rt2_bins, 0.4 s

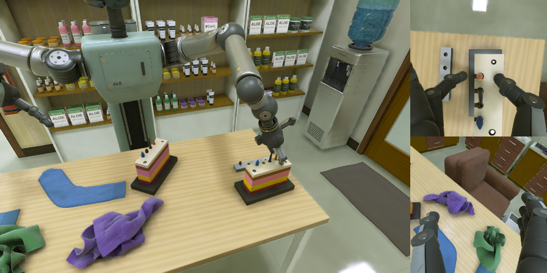R 479 -337 1163, 82 29 -50, 50 -79 36, 126, tips 0 -75 145, 23 74 147, 0 74 147, -23 74 147. L 658 397 946, 1 40 -92, 99 -13 -4, 42, tips 0 34 145, 23 -101 131, 0 -26 147, -23 -101 131. Base. Camera 1118 -110 1481, -73 35 -58, 43 91 1

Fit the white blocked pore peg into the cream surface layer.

0 128 128 128 128 128 128 0 128 128 128 128 128 128 128 128 128 128 128 128 114 119 169 119 129 122 181 128 123 128 128 128 128 128 128 128 128 127 127 128 128 128
